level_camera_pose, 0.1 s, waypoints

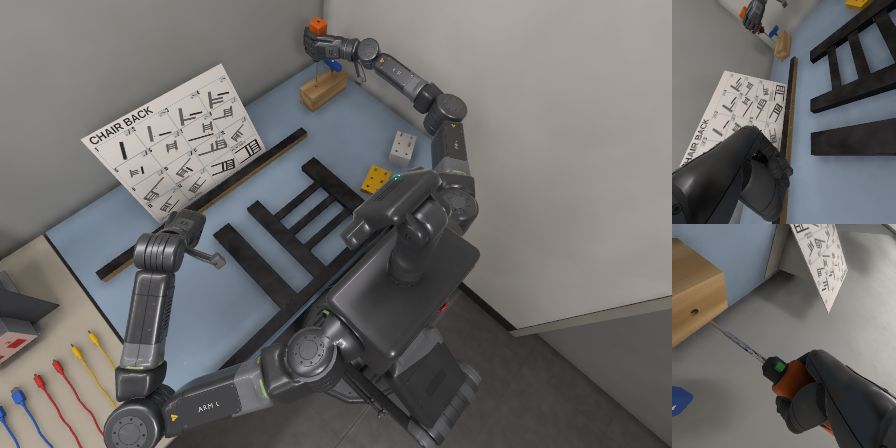R -34 699 1004, -47 11 87, -87 8 -48, 0, tips 15 40 119, 22 58 123, 4 46 121, -12 54 121, -27 62 109. L -308 778 315, -25 97 4, -17 0 -99, 0, tips 21 -44 80, 18 -47 124, 6 -43 75, -10 -40 66, -22 -39 60. Base. Camera 930, 6 90 43, 100 -7 0
R492675501453511587413508452000t500500500i500500500m500500500r500500500l500500500 L423695329475597504483500401000t500500500i500500500m500500500r500500500l500500500 B500500500

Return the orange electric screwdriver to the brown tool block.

R491676502453511587413508452000t501530484i499484494m500498499l500497499 L423695329475597505483500401000i499499500 B501500500
